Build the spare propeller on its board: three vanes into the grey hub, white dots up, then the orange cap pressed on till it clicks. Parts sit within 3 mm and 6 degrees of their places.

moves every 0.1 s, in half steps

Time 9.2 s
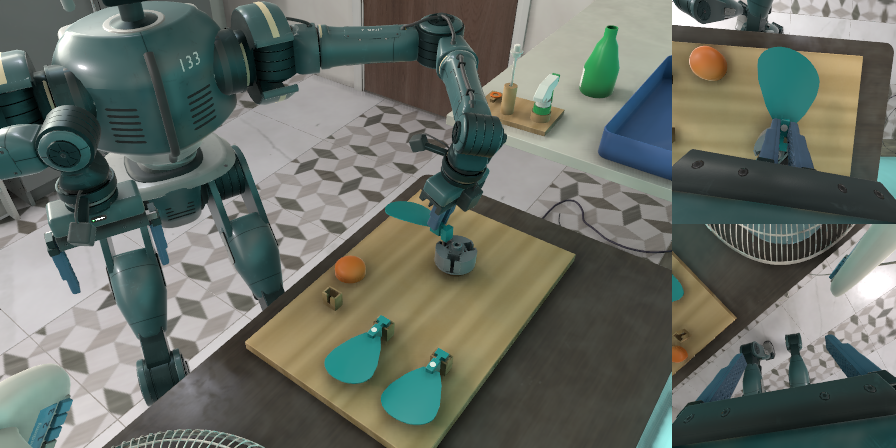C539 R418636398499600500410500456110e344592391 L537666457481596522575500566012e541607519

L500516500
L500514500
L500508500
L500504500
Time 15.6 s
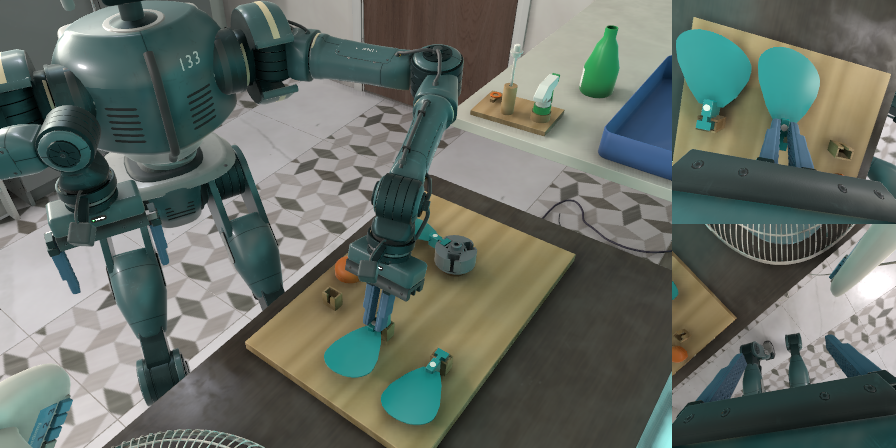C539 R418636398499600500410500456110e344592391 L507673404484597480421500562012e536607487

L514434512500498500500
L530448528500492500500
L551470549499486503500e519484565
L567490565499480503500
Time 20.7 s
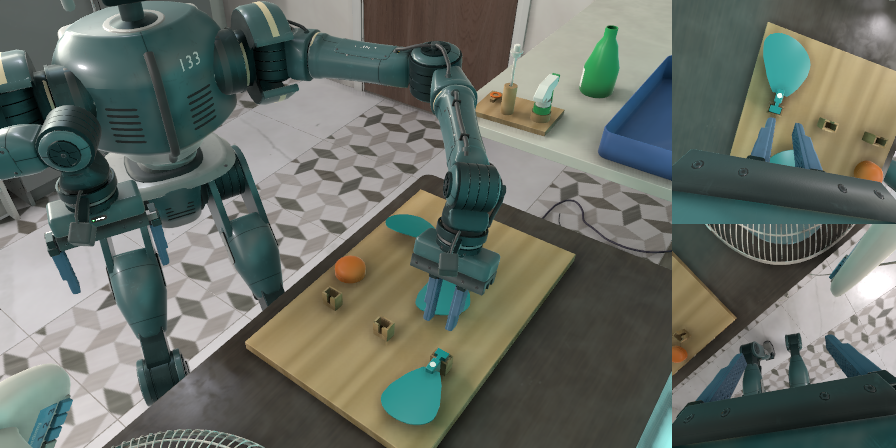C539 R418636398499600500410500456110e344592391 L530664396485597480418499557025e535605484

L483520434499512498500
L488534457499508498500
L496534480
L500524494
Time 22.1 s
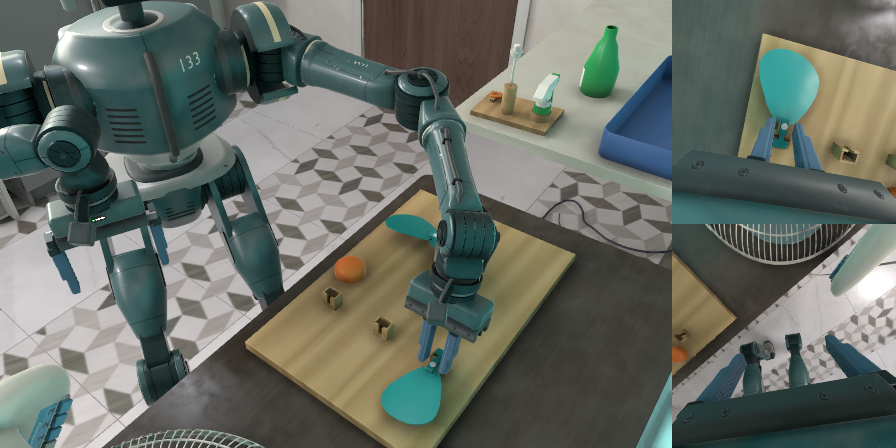C539 R418636398499600500410500456110e344592391 L528676388485597481422500562025e528611472

L500512500
hold
L500500500
L500500500500500500475
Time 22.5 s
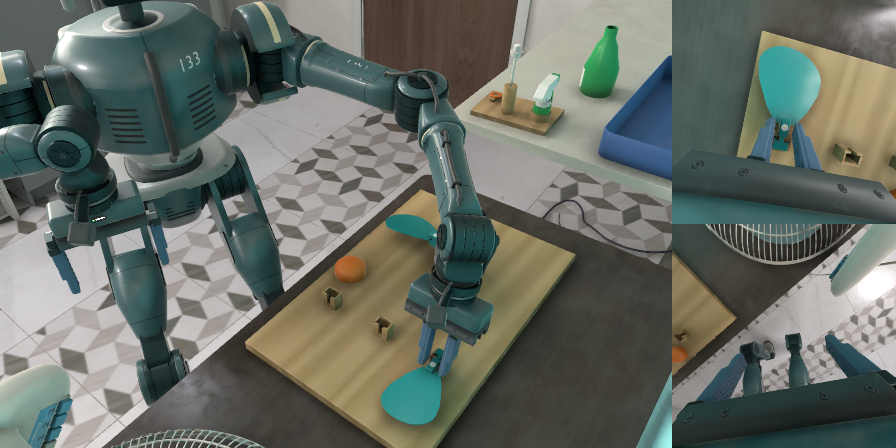C539 R418636398499600500410500456110e344592391 L528677388485597481422500562024e528612472

hold
L500500500
hold
hold
hold
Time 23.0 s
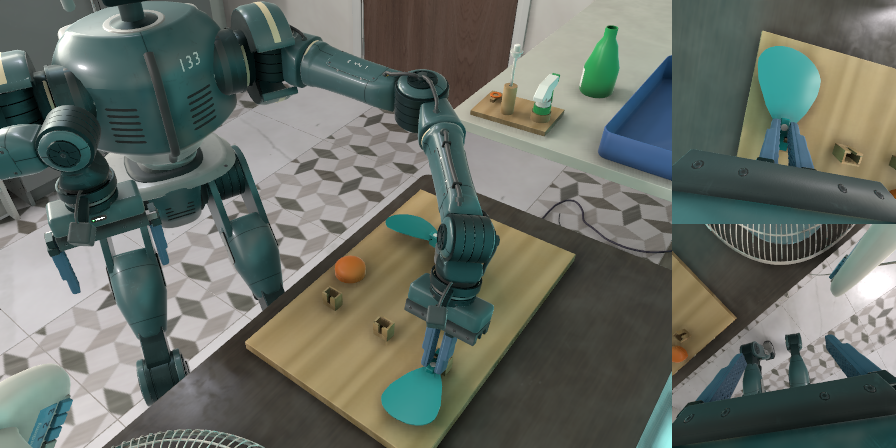C539 R418636398499600500410500456110e344592391 L528677388485597481422500562012e528612472

L500486500
L500470500
L500448500e504470505
L501436502500498500500
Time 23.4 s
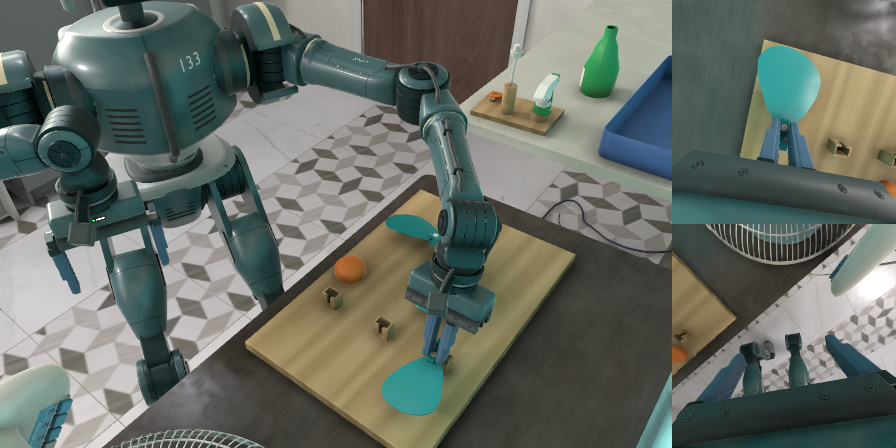C539 R418636398499600500410500456110e344592391 L528669388485597480422500562012e529609472

L503434510500488500500
L509448520501476502500
L519470538499458503500
L525490553499442503500
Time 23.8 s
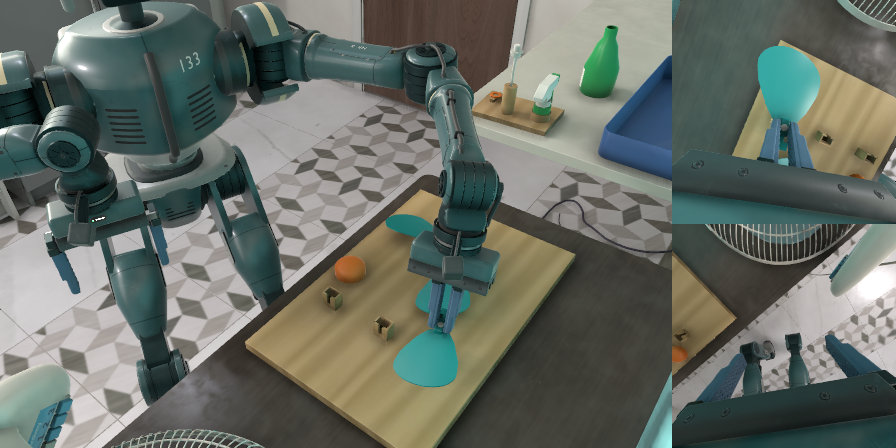C539 R418636398499600501410500456110e344592391 L531660394490597477409500541012e532604479

L528500562499434503500e532486574
L529500564501428502500
L530500566500426500500
L532500567500426500500
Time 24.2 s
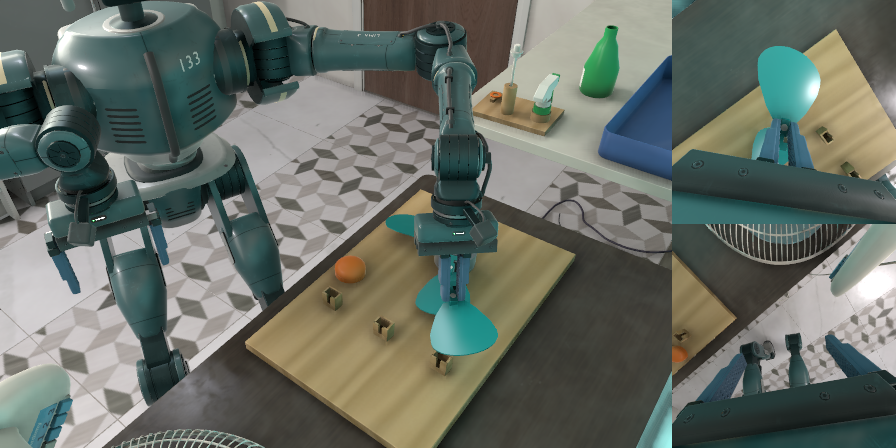C539 R418636398499600501410500456110e344592391 L537660408503596474401501489012e538601495

L532500567499426503500
L532500566499424503500
L532502566500424500500e506496544
L530502566500424500500e504494545
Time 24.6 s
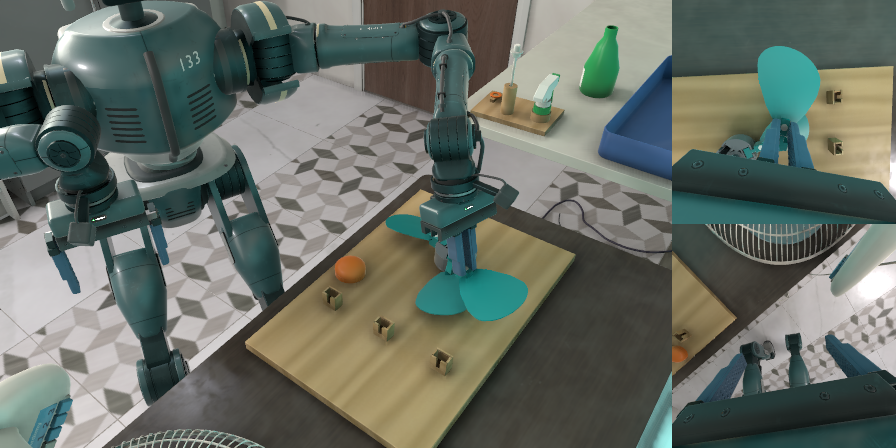C539 R418636398499600500410500456110e344592391 L543660420516596477418500443012e541601507

L530500566500426500500e502498539
L532500566500426500500e501502537
L532500566500424500500e501502535
L530500566500426500500
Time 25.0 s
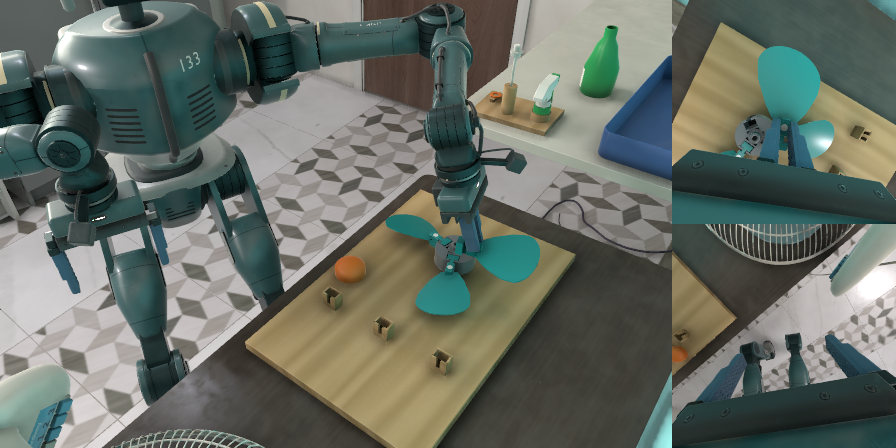C539 R418636398499600500410500456110e344592391 L550660435526596488460500408012e541601516

L529500564500430500500
L527502559500434500500
L523506545502446499500
L517510534502460499500
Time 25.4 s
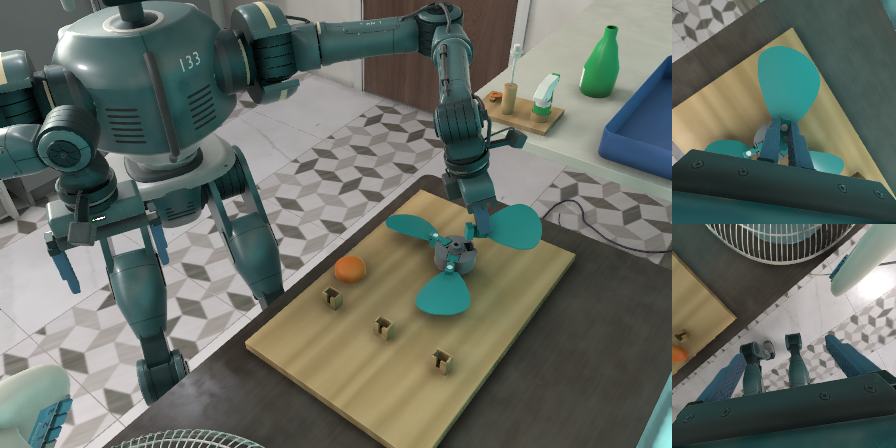C539 R418636398499600500410500456110e344592391 L555660447529596502507500400012e541602521

L511516520500478500500
L502520508500492500500
L501516502
L499510498
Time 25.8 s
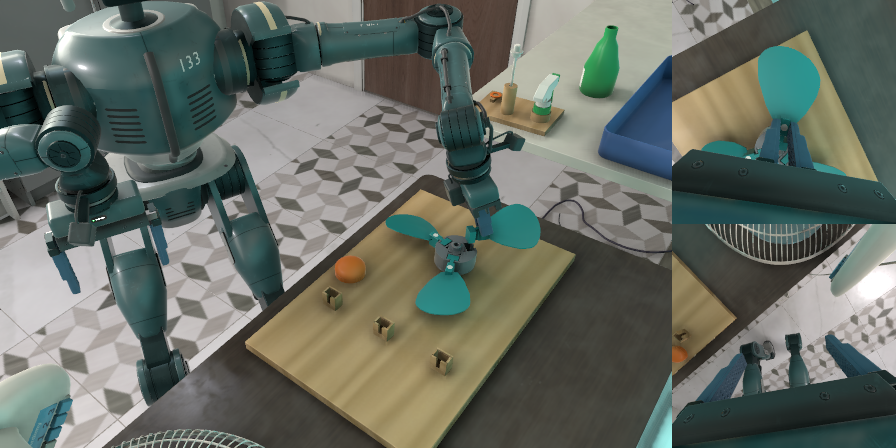C539 R418636398499600500410500456110e344592391 L557664450529596505517500402012e541603521

hold
hold
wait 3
L500504500
L501508502
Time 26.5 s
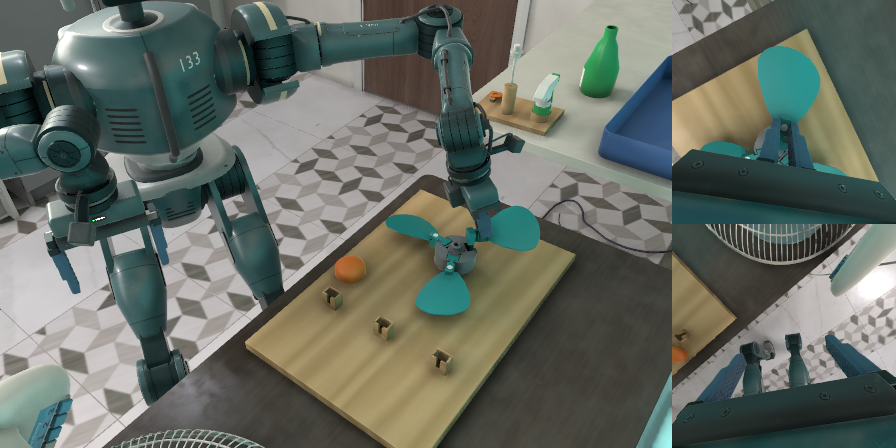C539 R418636398499600500410500456110e344592391 L556665450529596505517500401012e541604521

L501512502
L500514500
L500516500
L500516500
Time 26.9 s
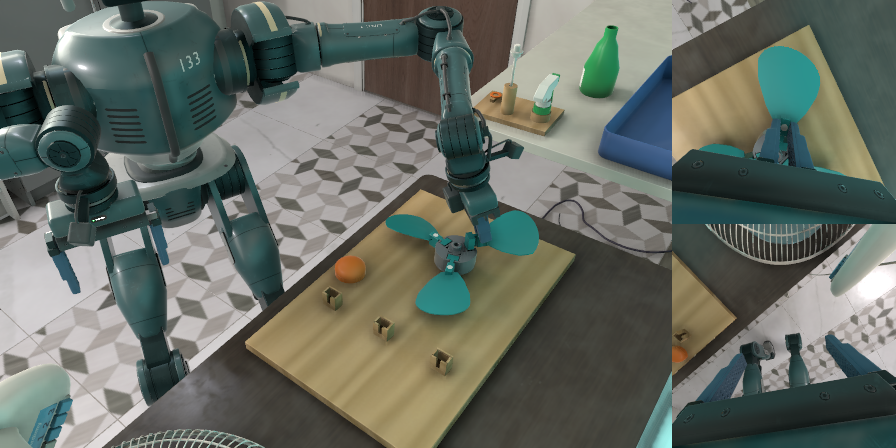C539 R418636398499600500410500456110e344592391 L556668450529596505517500401012e541604521

L500510500
hold
hold
L500512500
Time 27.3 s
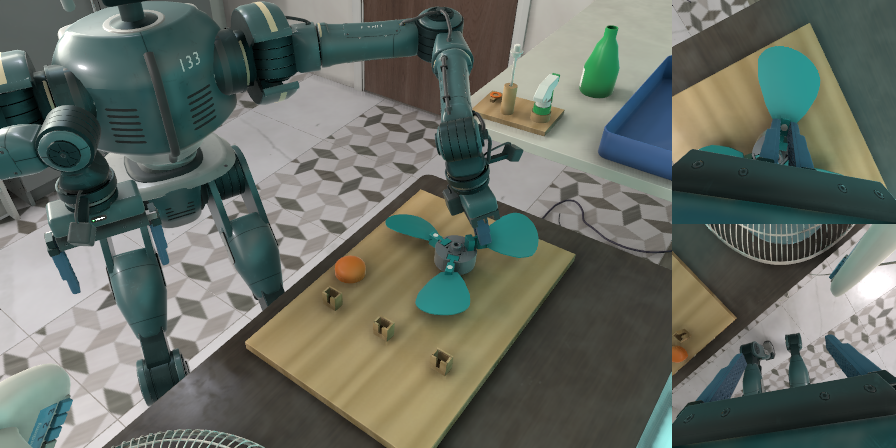C539 R418636398499600500410500456110e344592391 L556669450529596505517500401012e541605521

L500524500
L500526500
L500520500500502500513e499498498
L500510500
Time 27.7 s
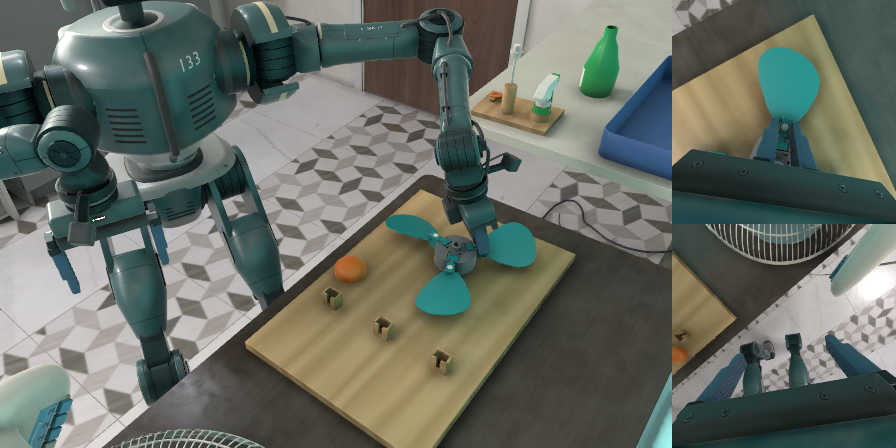C539 R418636398499600500410500456110e344592391 L556674450529596505516500401022e541605520

hold
hold
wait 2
L500488500
L498474501
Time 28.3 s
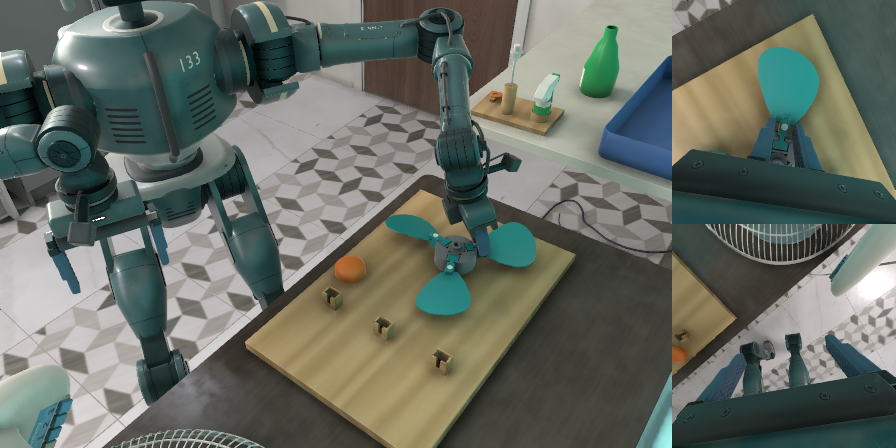C539 R418636398499600500410500456110e344592391 L556673450529596505516500401025e541605520

L489456499
L472450498499500503540
L442466496499500509540
L414486494498500513540
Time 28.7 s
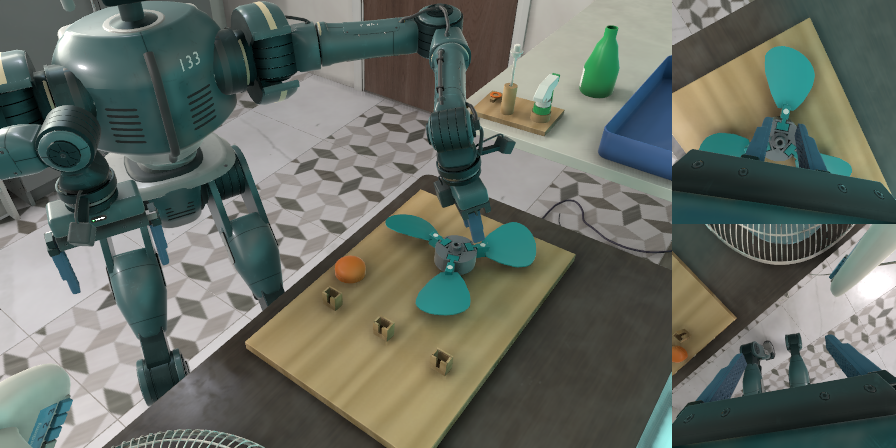C539 R418636398499600500410500456110e344592391 L552665450527596504516499401033e541603521

L397498493499500515535
L391500493499500515500e500490481
L390500491499500515500
L390500491497498518500
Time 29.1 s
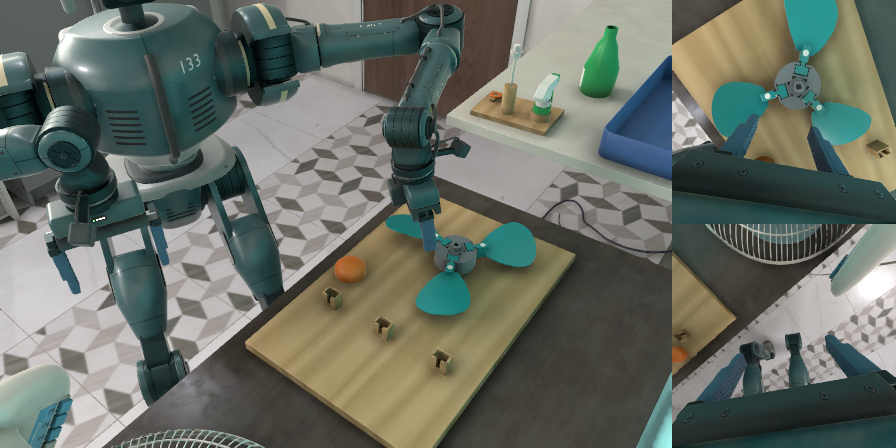C539 R418636398499600500410500456110e344593391 L527664448516599502516500401072e541602517

L388502492497500518500
L391502493499500517500
L401508494499500515500
L418516495498500513500
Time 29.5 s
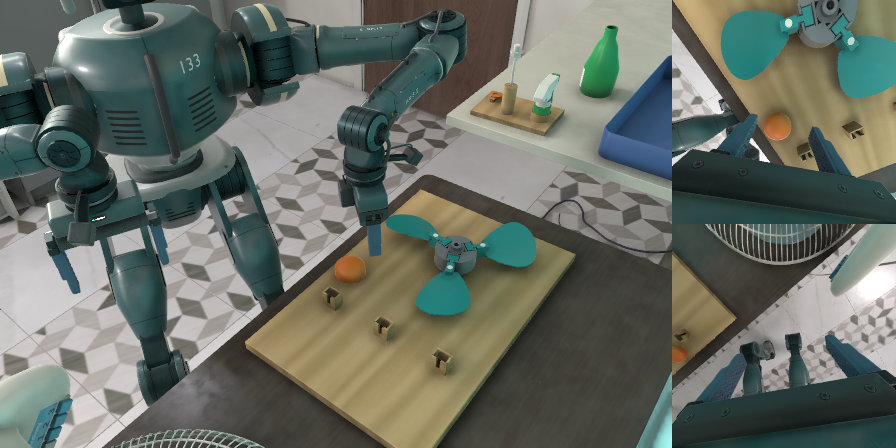C539 R418636398499600500410500456110e344592391 L504664446504600501517500401072e541602509

L446536496499500509500
L476550497e498512480
L494546500
L498528501
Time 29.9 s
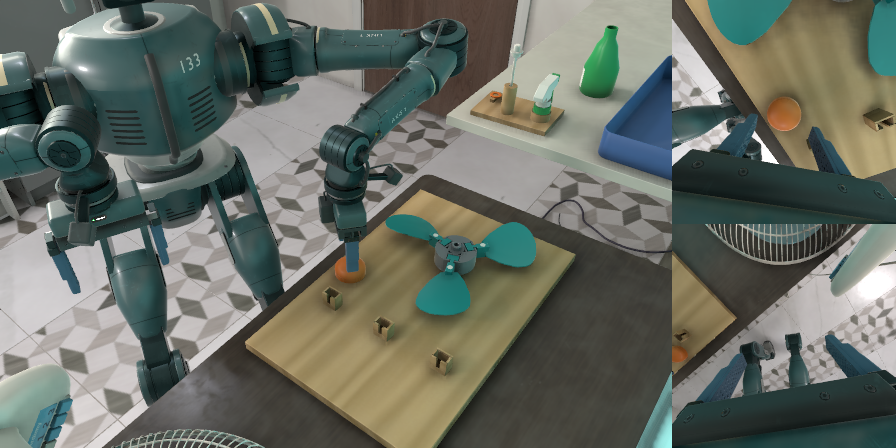C539 R418636398499600500410500456110e344592391 L497673445501600500517500401072e540604504

L500512500
hold
hold
L500500500
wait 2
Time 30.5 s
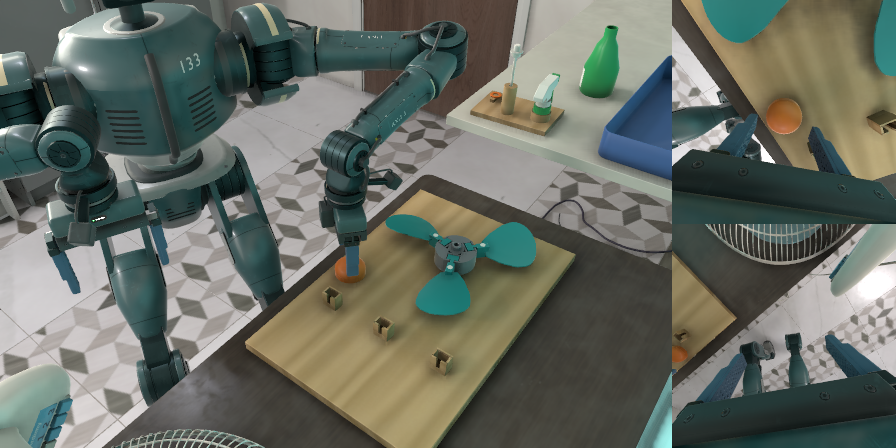C539 R418636398499600500410500456110e344592391 L497675445500600500517500401072e540605504

L504510501
L507522502
L505532503
L503536501
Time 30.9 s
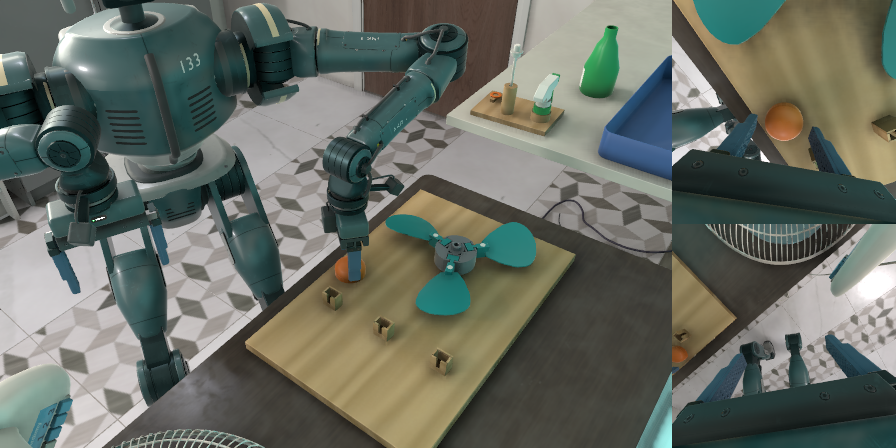C539 R418636398499600500410500456110e344592391 L498678446500600500517500401072e541607504

L500530500
L500520500
L500510500
hold
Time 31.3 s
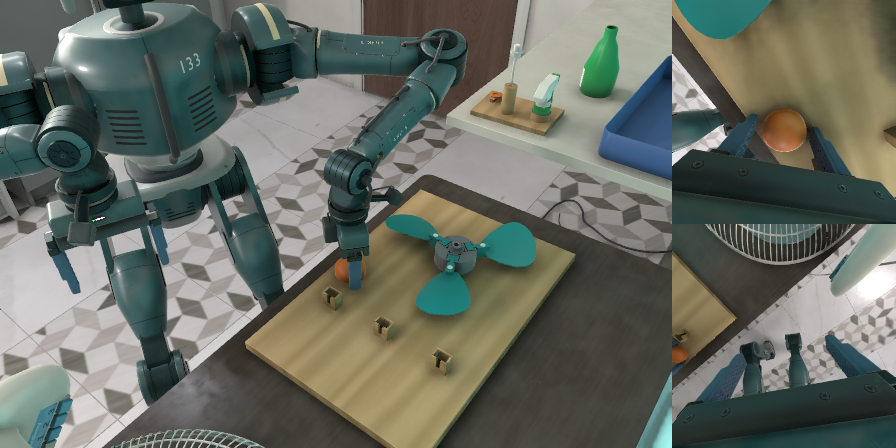C539 R418636398499600500410500456110e344592391 L498684446500600500517500401072e540609504

hold
L500500500500500500460
L500500500500500500460
L500500500500500500460
L500500500500500500460
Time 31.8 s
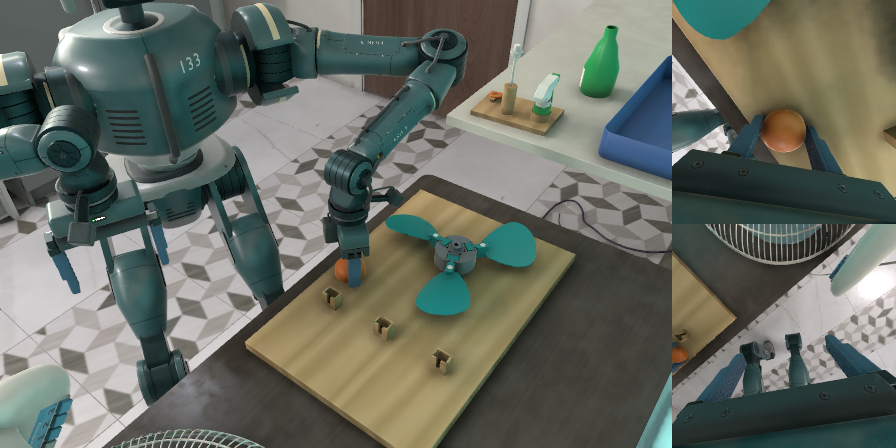C539 R418636398499600500410500456110e344592391 L498684446500600500517500401056e540609504

L500500500500500500460
L500500500500500500490
L500500500500500500490
L500500500500500500490
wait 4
L500486500
L500470500
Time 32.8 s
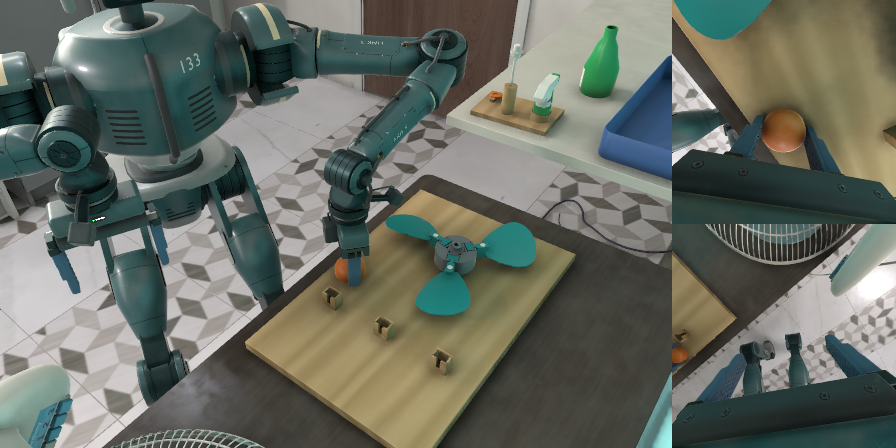C539 R418636398499600500410500456110e344592391 L498683446500600500517500401055e540608504

L500444500
L503422501e499466511
L515420501
L532432502
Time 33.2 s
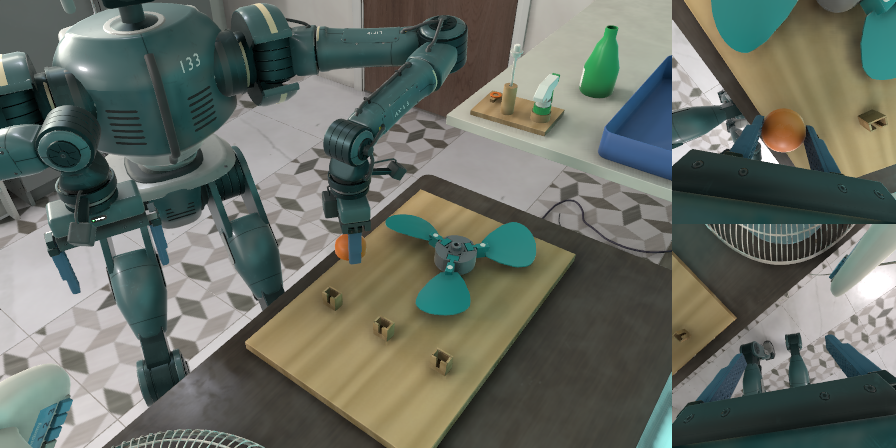C539 R418636398499600500410500456110e344592391 L498670446500600500517500401055e541603507

L566460502
L595486501
L609498505
L613500506
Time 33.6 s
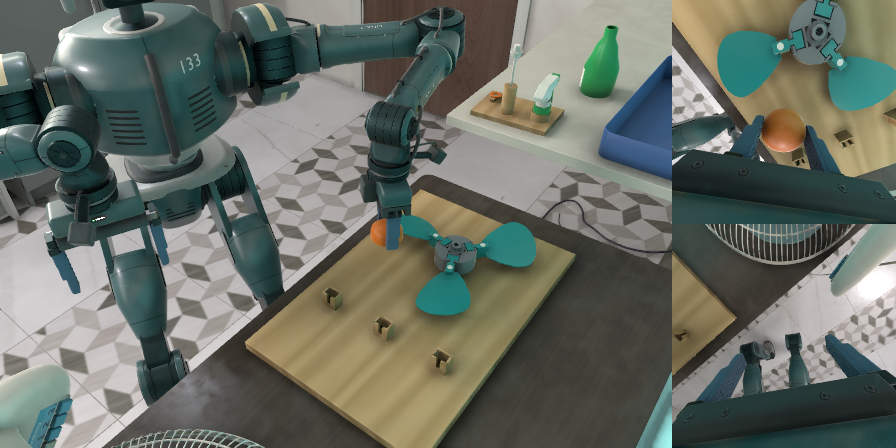C539 R418636398499600500410500456110e344592391 L517663447500600500517500401055e541603517

L611500504e499500530
L606502504e498498521
L591506502e499500511
L570510503
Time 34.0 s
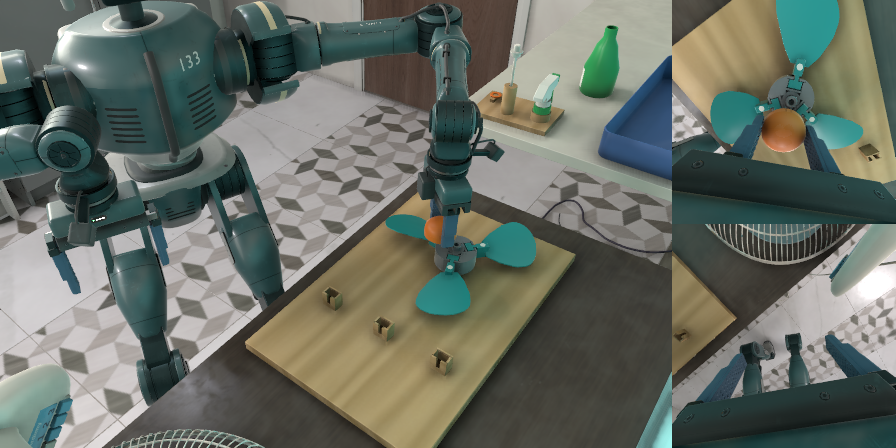C539 R418636398499600500410500456110e344592391 L537663448500600500517501401055e541603522

L540514502
L515520501
L502516499
L499510498
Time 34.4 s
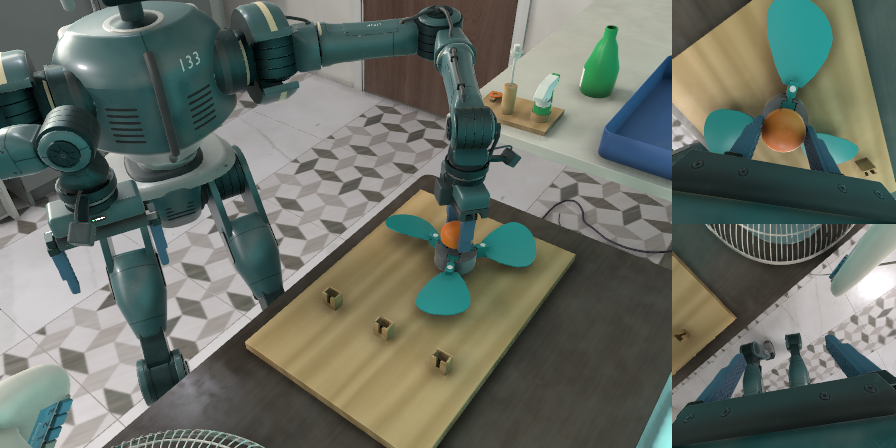C539 R418636398499600500410500456110e344592391 L545667448500600501517501401055e541604522

hold
hold
hold
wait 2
L502504499
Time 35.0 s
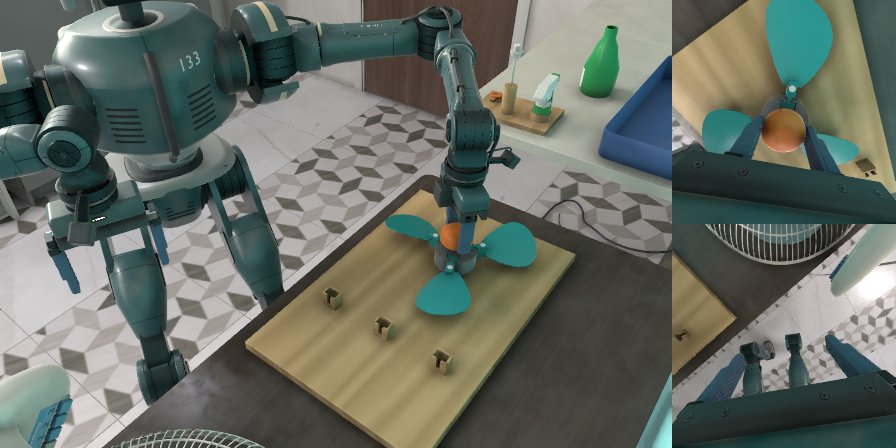C539 R418636398499600500410500456110e344592391 L545667448500600500517500401055e541604522

L502510499
L500512500
L500512500
L500512500
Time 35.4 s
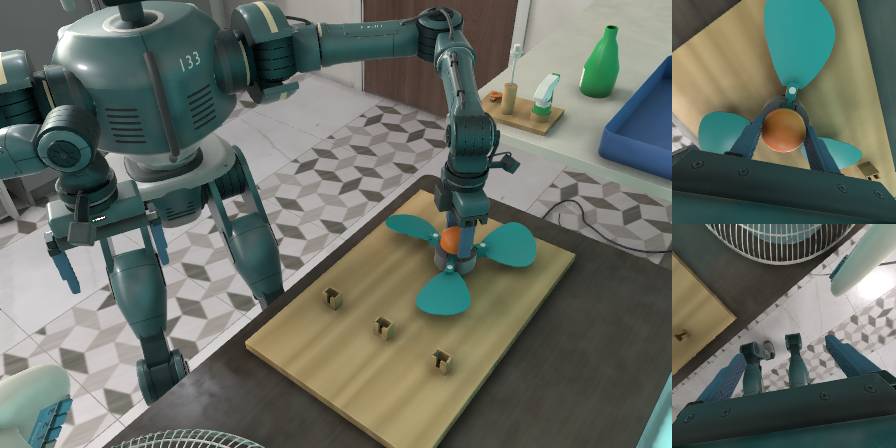C539 R418636398499600500410500456110e344592391 L545670448500600500517500401055e541605522

L500514500
hold
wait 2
L500500500
L500502500
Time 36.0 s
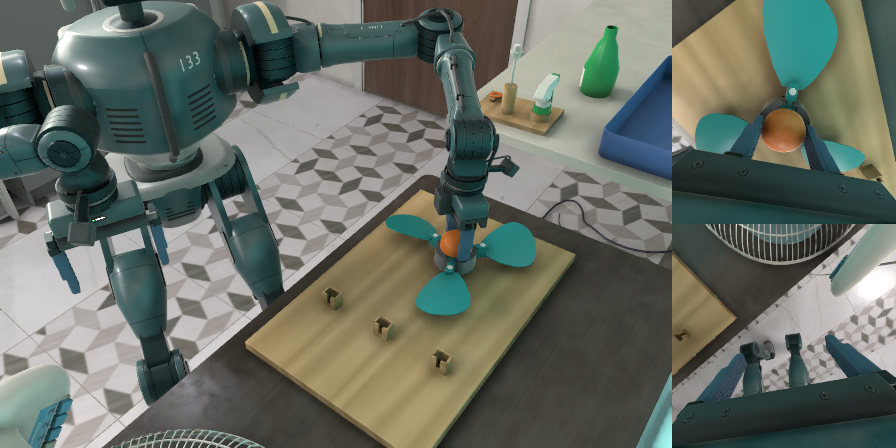C539 R418636398499600500410500456110e344592391 L545671448500600500517500401055e541605521

L500508500
L500514500
L500516500
L500522500
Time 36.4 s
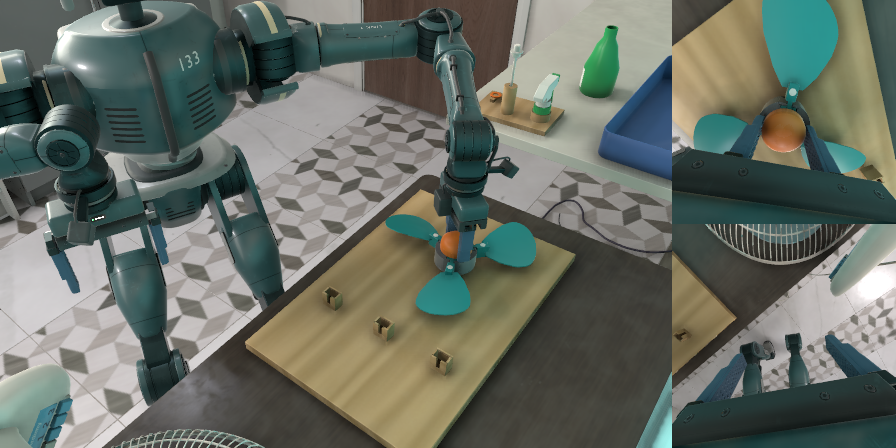C539 R418636398500600500410500456110e344592391 L545672448500600500517500401055e541606521

hold
hold
hold
L500510500
L500500500
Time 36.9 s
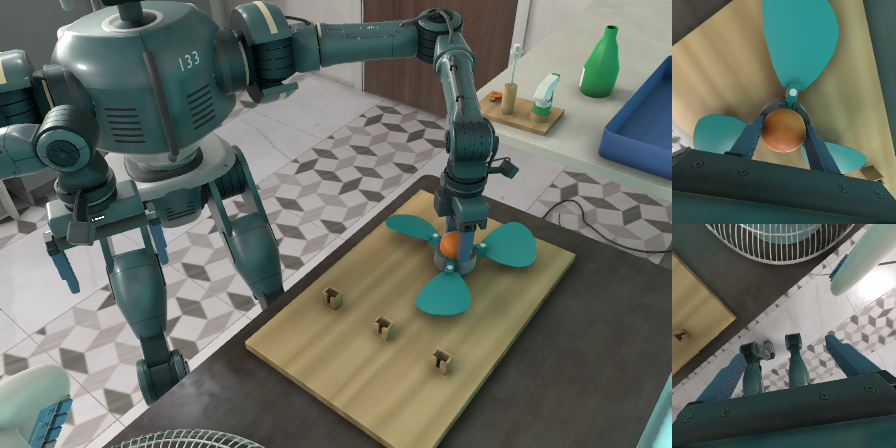C539 R418636398499600500410500456110e344592391 L545672448500600500517500401055e541606521

L500494500
L500490500498500501500
hold
hold
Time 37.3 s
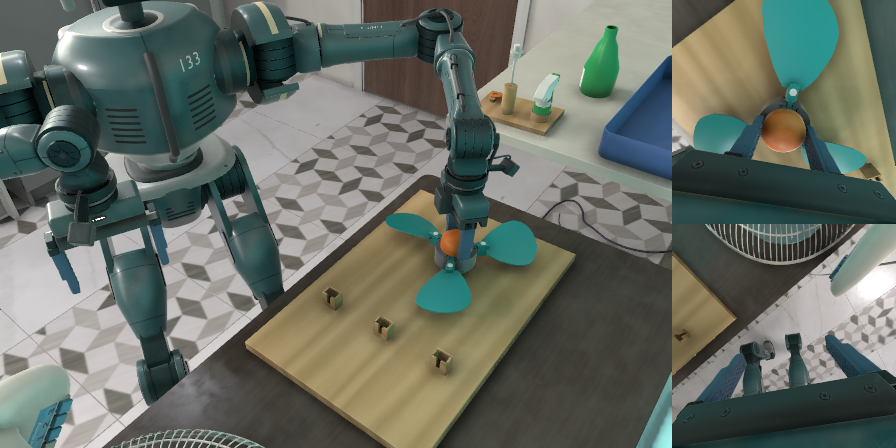C539 R418636398499600500410500456110e344592391 L545671448500600500517500401055e541606522

L500498500
hold
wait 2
L500504500
L500508500500500500517
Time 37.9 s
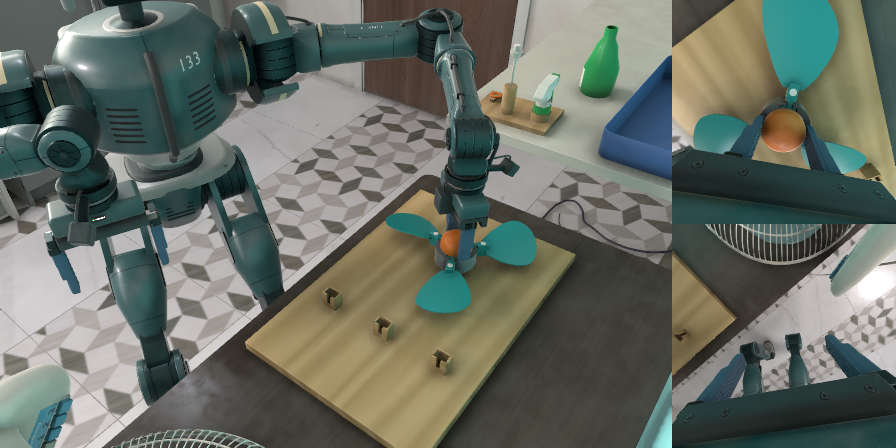C539 R418636398499600500410500456110e344592391 L545672448500600500517500401055e541606522

L500508500
hold
hold
L500498500
